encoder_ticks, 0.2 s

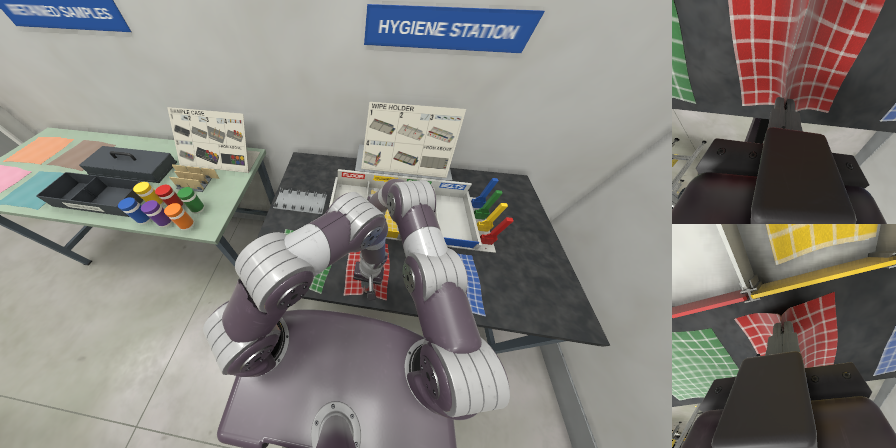R joints -16 76 -9 79 0 34 19, 532 -51 57, -1 -1 -100, -4 -100 1, 3. L joints -41 39 44 83 -1 14 39, 332 -49 53, 0 0 -100, -5 -100 0, 3. Torso joints 826. Base. Camera 15 10 865, 57 9 -82, 16 -99 0
1861,2915,1951,2948,2043,2431,2264,3,1576,2490,2550,2994,2037,2207,2495,3,826,0,0,2048

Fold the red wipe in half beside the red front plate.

1847,2885,1945,2959,2045,2458,2277,5,1590,2437,2551,3036,2034,2219,2484,6,826,0,0,2048
